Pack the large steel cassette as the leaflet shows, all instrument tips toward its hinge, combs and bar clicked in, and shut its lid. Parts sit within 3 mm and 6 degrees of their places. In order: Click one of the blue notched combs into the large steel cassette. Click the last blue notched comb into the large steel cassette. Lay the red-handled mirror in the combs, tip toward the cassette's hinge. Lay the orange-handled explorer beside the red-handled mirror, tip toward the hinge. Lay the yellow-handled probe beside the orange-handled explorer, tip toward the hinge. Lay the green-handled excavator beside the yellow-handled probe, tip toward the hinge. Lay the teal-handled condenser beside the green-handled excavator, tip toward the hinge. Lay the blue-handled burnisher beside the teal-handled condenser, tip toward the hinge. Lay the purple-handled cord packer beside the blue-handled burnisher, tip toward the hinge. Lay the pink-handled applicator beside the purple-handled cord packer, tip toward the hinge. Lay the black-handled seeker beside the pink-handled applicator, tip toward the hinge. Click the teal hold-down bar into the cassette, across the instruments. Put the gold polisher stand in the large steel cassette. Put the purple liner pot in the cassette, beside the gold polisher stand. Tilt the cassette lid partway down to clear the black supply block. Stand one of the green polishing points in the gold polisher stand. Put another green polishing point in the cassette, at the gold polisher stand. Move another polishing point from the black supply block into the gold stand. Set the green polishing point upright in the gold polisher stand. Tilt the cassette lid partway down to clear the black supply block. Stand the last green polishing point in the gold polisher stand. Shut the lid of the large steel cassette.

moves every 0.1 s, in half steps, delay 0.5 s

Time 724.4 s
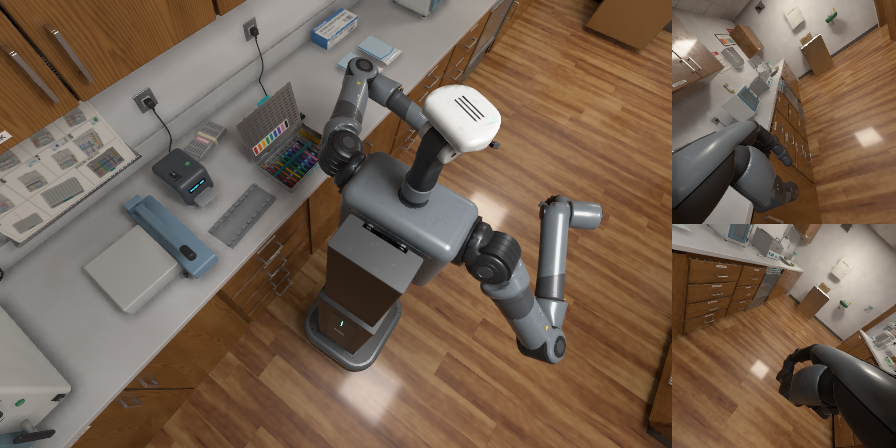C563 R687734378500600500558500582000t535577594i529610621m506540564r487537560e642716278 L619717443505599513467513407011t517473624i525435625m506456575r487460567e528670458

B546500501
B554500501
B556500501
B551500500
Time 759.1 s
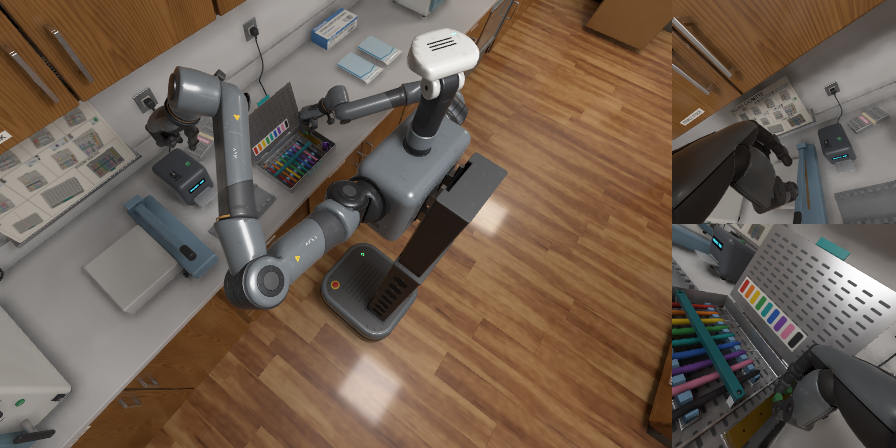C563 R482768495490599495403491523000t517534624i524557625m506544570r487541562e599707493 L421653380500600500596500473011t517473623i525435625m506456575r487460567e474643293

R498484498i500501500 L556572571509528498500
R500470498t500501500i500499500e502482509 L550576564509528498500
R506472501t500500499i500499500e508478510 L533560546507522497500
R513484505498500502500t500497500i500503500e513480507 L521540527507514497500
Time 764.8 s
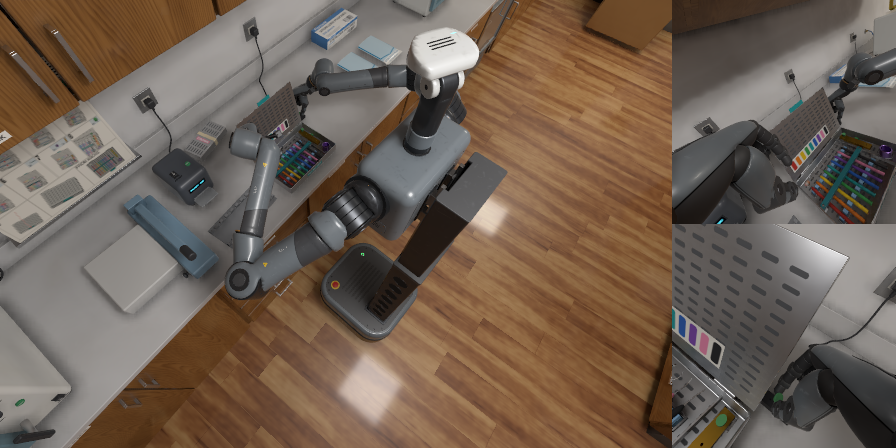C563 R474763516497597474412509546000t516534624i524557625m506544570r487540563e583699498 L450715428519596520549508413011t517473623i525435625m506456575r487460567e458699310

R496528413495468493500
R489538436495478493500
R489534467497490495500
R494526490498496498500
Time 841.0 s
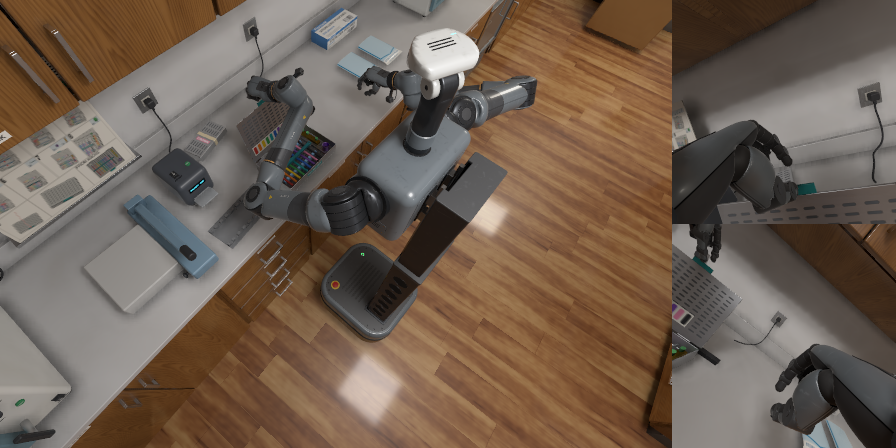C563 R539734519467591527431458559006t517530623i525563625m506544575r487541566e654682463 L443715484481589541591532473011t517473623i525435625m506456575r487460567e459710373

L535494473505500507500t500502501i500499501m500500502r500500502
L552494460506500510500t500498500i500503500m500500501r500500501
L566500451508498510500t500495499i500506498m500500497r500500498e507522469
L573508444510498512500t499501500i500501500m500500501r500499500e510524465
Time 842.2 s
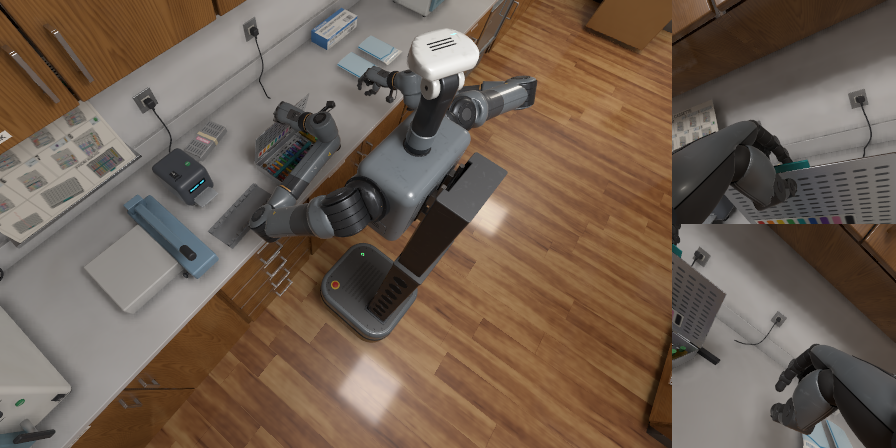C563 R539734519467591527431458559006t517530623i525563625m506544575r487541566e654682463 L467723466469581550585547478006t517469623i525438625m506456575r487460567e462721359

L525542481505500507500e512510490
L515526489501500504500t501499500
L507512495
hold
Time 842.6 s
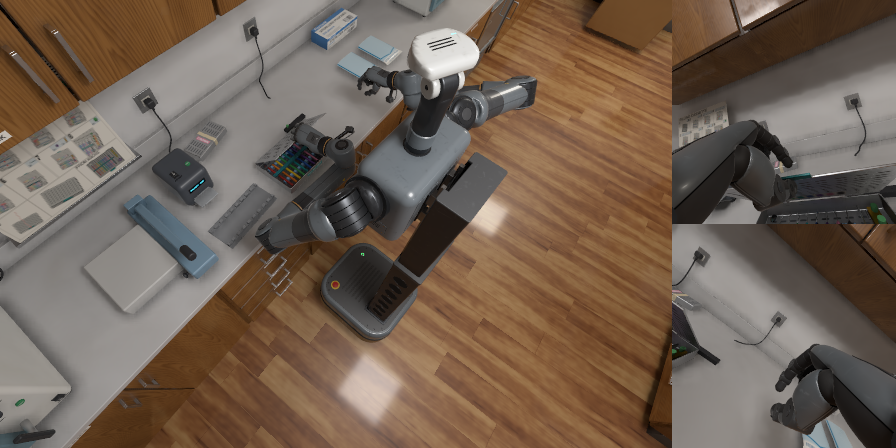C563 R539734519467591527431458559006t517530623i525563625m506544575r487541566e654682463 L481734455462574556581556481007t516470623i525437625m506456575r487460567e467726352

hold
hold
R486502499498498500500t500499500
R467504499498496500500
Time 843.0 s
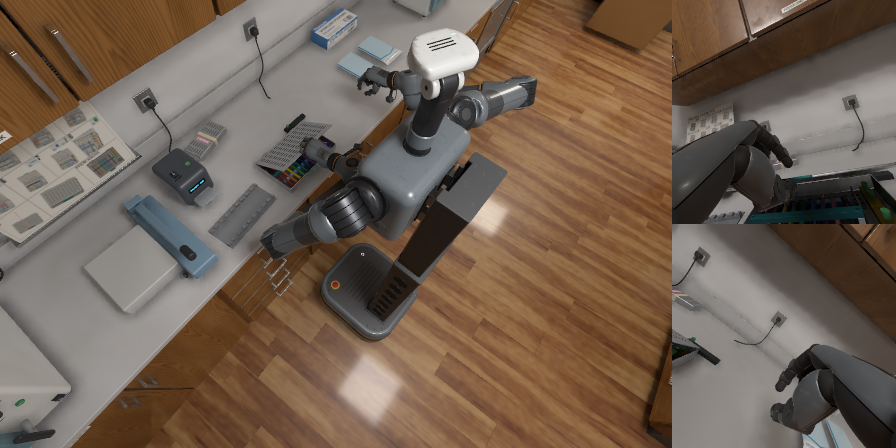C563 R539734519467591527431458559006t517530623i525563625m506544575r487541566e654682463 L487743451457569559577562484008t516471624i525437625m506456575r487460567e470729350

R442512496495492497500 Lt501498500
R421524489493488494500
R415528488493488492500
R417528486494490490500e431524565
R414530483492490490500e428562550
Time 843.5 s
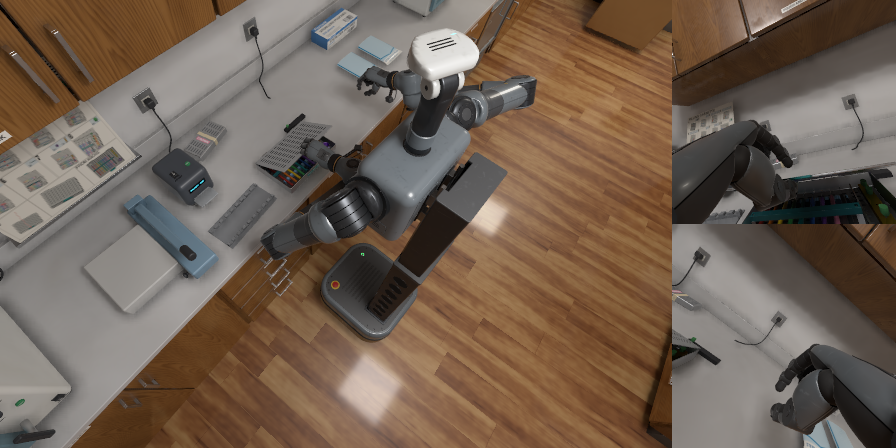C563 R538734519467591526431458558006t517530623i525563625m506544575r487541566e653682464 L487744451457569559577562484008t517470624i525437625m506456575r487460567e470729350

R402534479492488490500e417576545
R394536477490488488500
R393538475491490486500
R393538475491492484500 Lt500498499
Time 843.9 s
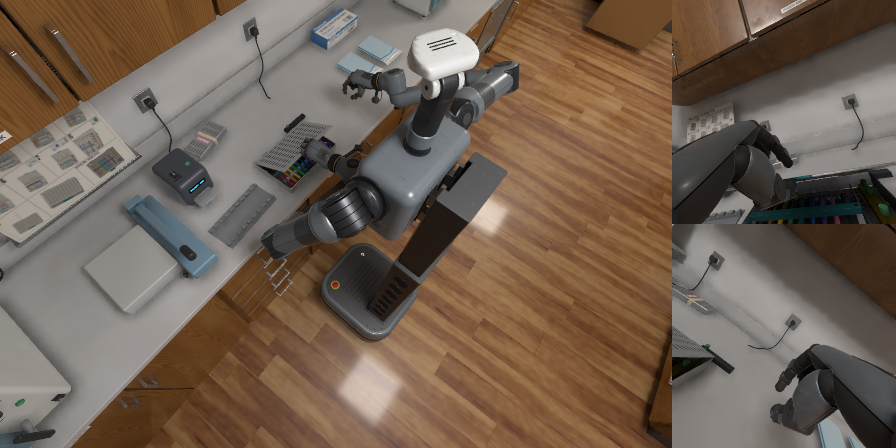C563 R522739517469593520425463555007t517530623i525563625m506544575r487541567e641681479 L487744451457569558577561484007t517470624i525437625m506456575r487460567e470729350

R393538473491492484500
R395538473491494484500 Lt500497499
R397538474492496482500
R405534473494496482500
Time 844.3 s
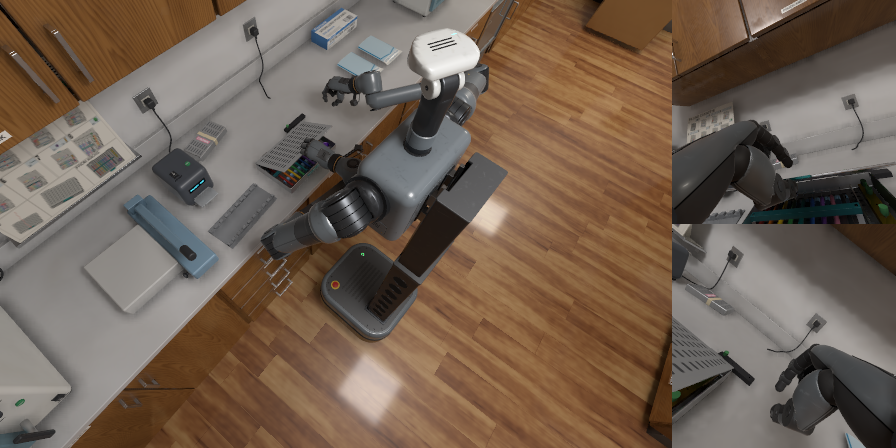C563 R503746514476596512418473551007t517530623i525563625m506544575r487541567e624694489 L487744451457569558577562484007t517470624i525437625m506456575r487460567e470729350

R420528474495498485500
R441522481496500489500
R464514488497500493500
R483508492 L500500500t501497500
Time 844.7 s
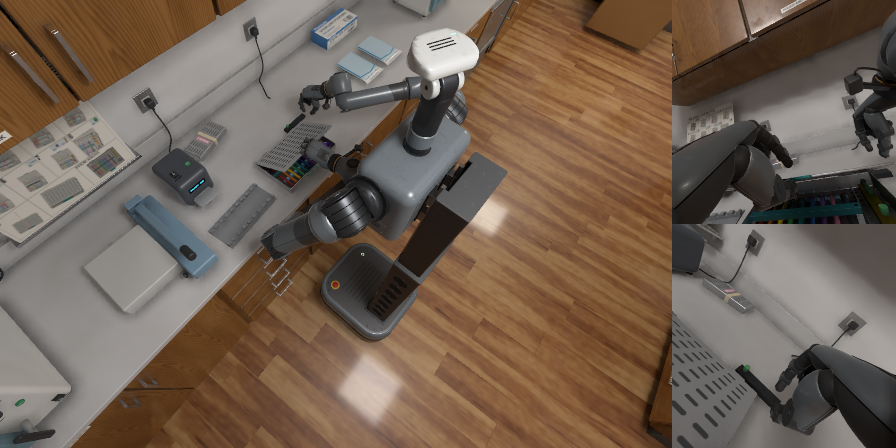C563 R480755509488599504413487548007t517530623i525563625m506544575r487541567e598705494 L487744451457569558577562484007t517470623i525437625m506456575r487460567e470729350

hold
R498500498
hold
hold
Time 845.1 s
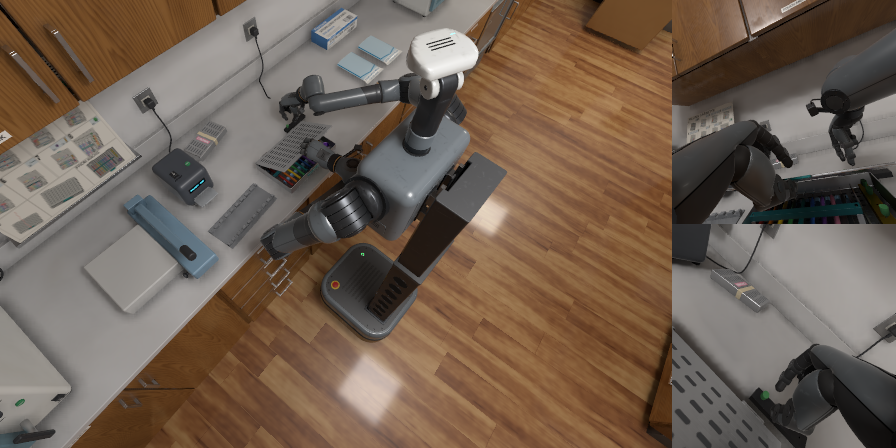C563 R463762504500600499412500547007t517530623i525563625m506544575r487541567e576709493 L487744451457569558577561484007t517470623i525437625m506456575r487460567e470729350

Lt501498499
hold
hold
R500512502498500500500
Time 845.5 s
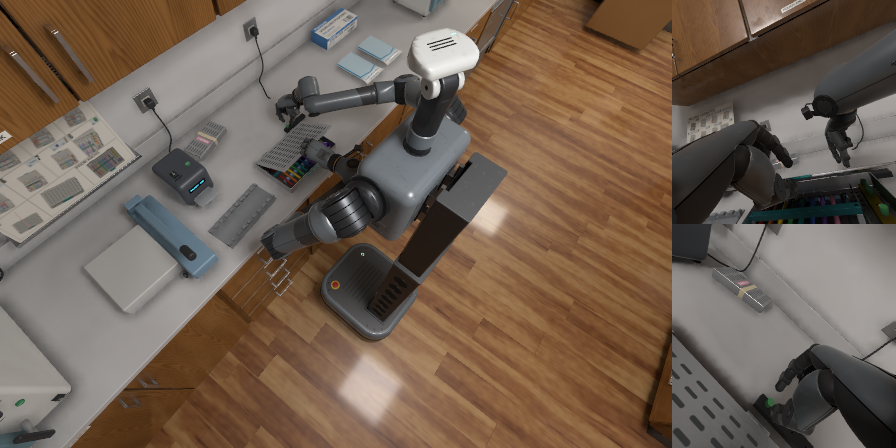C563 R461763503501600499412501547007t517530623i525563625m506544575r487541567e573709492 L487744451457569558577562484007t517470624i525437625m506456575r487460567e470729350

R499522504
R500526502
R500524500
R500520500e500502498
R500514500 Lt500498500
R500506500
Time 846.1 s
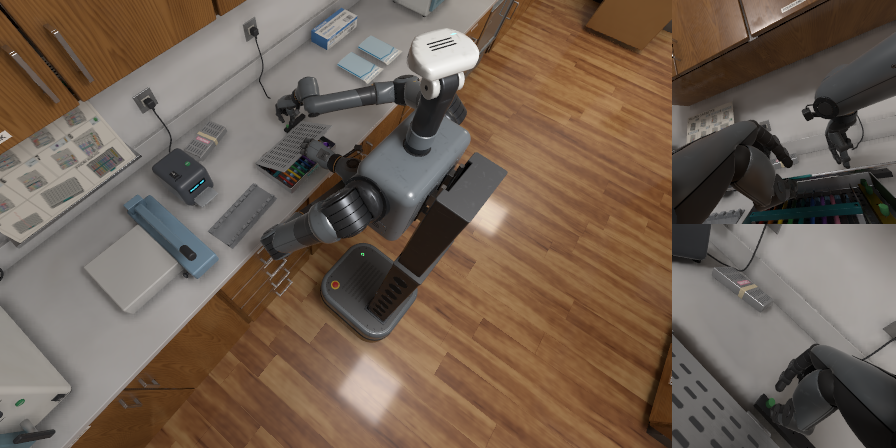C563 R461764503501600498412502547007t517530623i525563625m506544575r487541567e573709491 L487744451457569558577561484007t517470623i525437625m506456575r487460567e470729350

hold
hold
Rt500503500i500499500
Rt500505500i500496500
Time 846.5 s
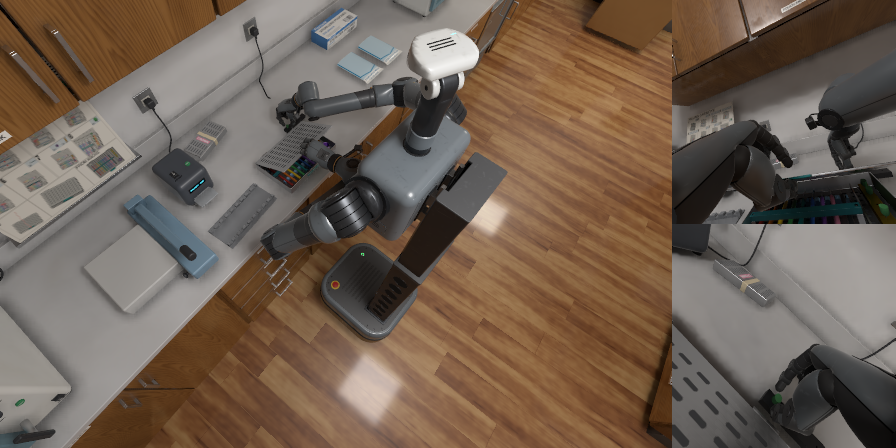C563 R461769504501600498412502547007t517530623i525563625m506544575r487541567e572711490 L487744451457569558577561484007t517470623i525437625m506456575r487460567e470729350

hold
R500500500t500504500i500496500
Rt500504500i500496500
Rt500501500i500499500
Rt501502499i500498499m500500498r500500499
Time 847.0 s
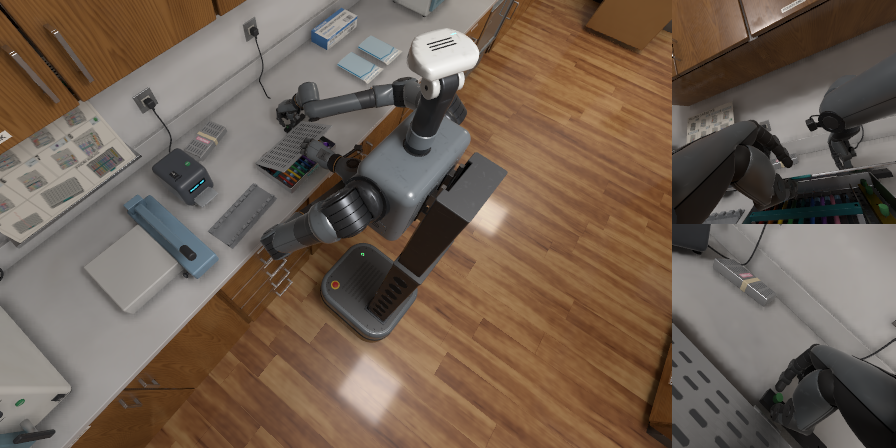C563 R461770504501600498412502547006t517531624i525562625m506544575r487541567e572711490 L487744451457569559577561484007t517470624i525437625m506456575r487460567e470729350

Rm500500497r500500497
Rt501505499i500496499
Rm500500497r500500497
hold
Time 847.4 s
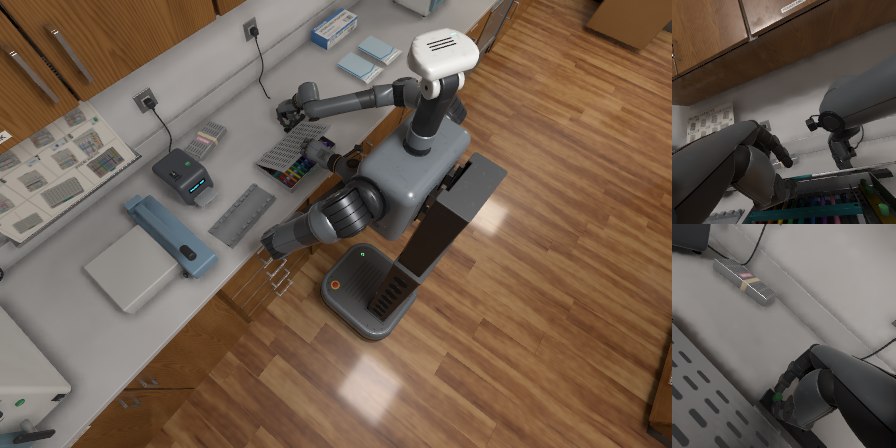C563 R461770504501600498412502547000t516535624i525559625m506544575r487541567e572711490 L487744451457569559577561484007t517470624i525437625m506456575r487460567e470729350

R500498500
R500484500
R500468502
R503460505
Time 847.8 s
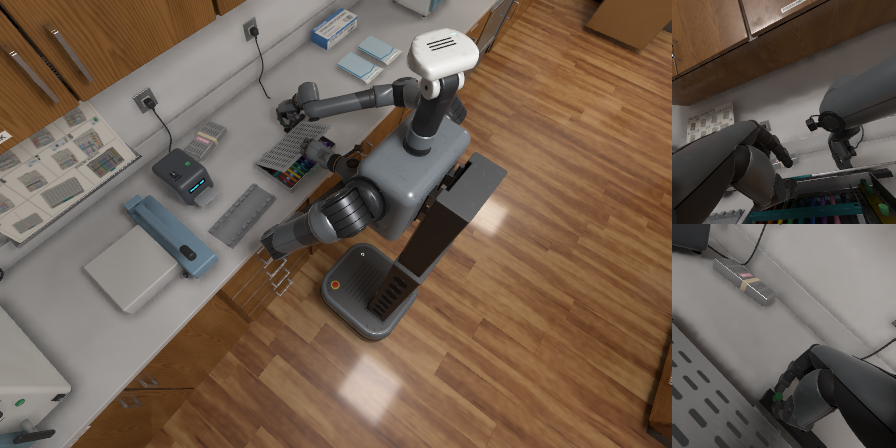C563 R461770504501600498412502547000t517535623i525558625m506544572r487541564e572711490 L487744451457569559577561484007t517470624i525437625m506456575r487460567e470729350

R512462513500496500500 Lt501498499
R540466525496486501500
R572472534493476503500 L500496502
R601482532494470501500 L495486505500500498500
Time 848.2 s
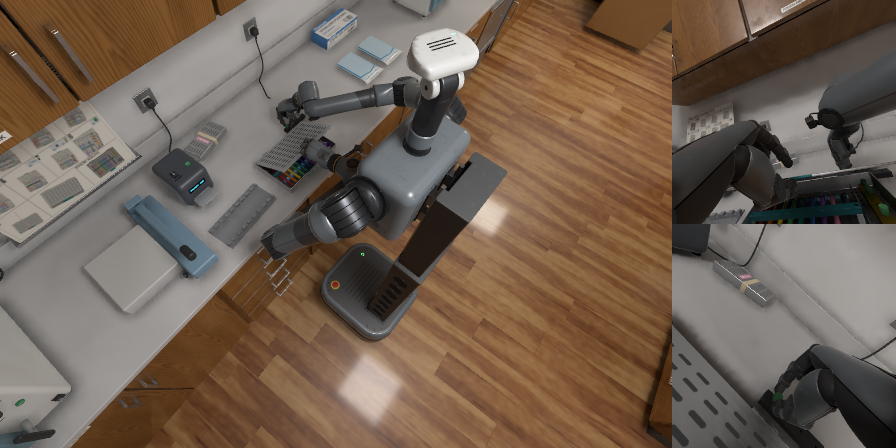C563 R461767504501600498412502547000t517535624i525559625m506544570r487541563e572711491 L487744451457569558577561484007t517470624i525437625m506456575r487460567e470729350

R613492524496472499500e604446520 L487472512497500495500
R609500517500478500500 L471452522493500492500t500498500
R592504510504486499500 L456438531492500490500
R563506503504494499500 L446438540490500488500e478476526
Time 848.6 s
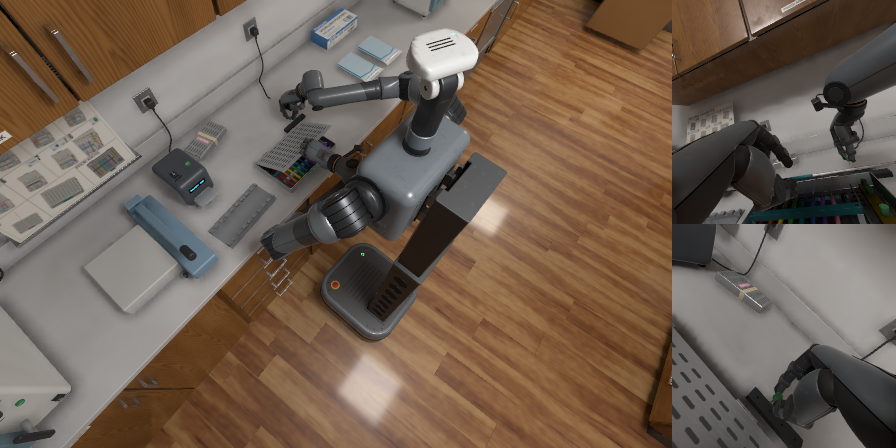C563 R467759507500600497409502541000t517535624i525559625m506544570r487541563e577706494 L487744451458569559577561484007t517470623i525437625m506456575r487460567e470729350

R537506500502498498500 L441442547491500486500e477474532
R515504497 L434450549491500486500e479474532
R504502499500500498500 L432460551490500488500e483474533
L427466554490500488500e485472533
